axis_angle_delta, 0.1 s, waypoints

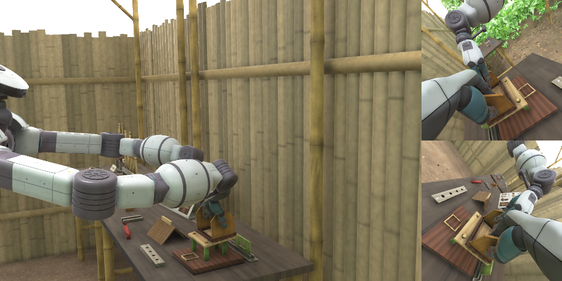R 887 -140 161, 34 14 -93, -25 97 5, 0, tips 21 47 153, 33 67 155, 9 68 154. L 857 -16 162, 13 -6 -99, -23 97 -9, 0, tips 21 -47 152, 34 -68 154, 9 -67 154. Base. Camera 535 -1655 672, 20 97 -13, 98 -21 -3

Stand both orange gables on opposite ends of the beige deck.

right position: -0.1 0.0 -0.7; rotation: 0.08 -0.94 -0.34 0.3; thumb: 0.4 3.0 -1.3; index: -0.3 -1.6 -0.7; middle: -0.1 -1.2 -0.6
left position: -0.1 -0.1 -0.5; rotation: 0.91 0.39 -0.12 0.8; thumb: 0.3 -2.7 -1.1; index: -0.3 1.2 -0.5; middle: -0.1 1.3 -0.7
base: 0.0 0.0 0.1
